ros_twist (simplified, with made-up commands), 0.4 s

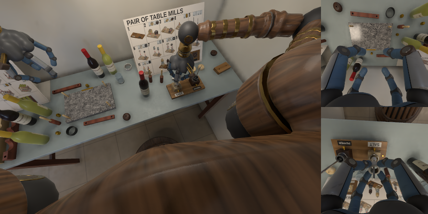R 484 -281 1008, -1 0 -100, 67 74 -1, 30, tips 0 -25 178, 25 -1 178, 0 25 178, -25 0 178. L 603 351 1188, 0 0 -100, -72 70 0, 76, tips 0 48 179, 48 0 179, 0 -48 179, -48 0 179. Base. Camera 91 -19 1620, 36 -13 -92, -34 -94 0

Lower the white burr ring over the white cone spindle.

right_twist: {linear: {x: -0.002, y: 0.000, z: -0.045}, angular: {x: 0.00, y: 0.00, z: 0.00}}
right_gripper: {position: 0.016}
right_thumb: {thumb_x: 0.000, thumb_y: 0.000, thumb_z: 0.000}
right_index: {index_x: 0.000, index_y: 0.000, index_z: 0.000}
right_middle: {middle_x: 0.000, middle_y: 0.004, middle_z: 0.003}
right_ring: {ring_x: -0.002, ring_y: 0.000, ring_z: 0.001}
left_twist: {linear: {x: 0.000, y: 0.000, z: 0.000}, angular: {x: 0.00, y: 0.00, z: 0.00}}
left_gripper: {position: 0.077}
left_thumb: {thumb_x: 0.000, thumb_y: 0.000, thumb_z: 0.000}
left_index: {index_x: 0.000, index_y: 0.000, index_z: 0.000}
left_middle: {middle_x: 0.000, middle_y: 0.000, middle_z: 0.000}
left_ring: {ring_x: 0.000, ring_y: 0.000, ring_z: 0.000}
cmd_vel: {linear: {x: 0.000, y: 0.000}, angular: {z: 0.000}}
